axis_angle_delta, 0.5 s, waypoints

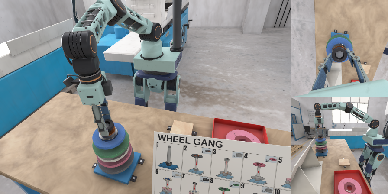R 680 62 245, 0 -1 -100, -93 -37 1, 53. Base. Camera 1015 385 662, -73 -34 -59, -36 93 -9

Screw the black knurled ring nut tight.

position: 0.0 0.0 0.0; rotation: 0.00 -0.01 -1.00 66.9; gripper: 4.8
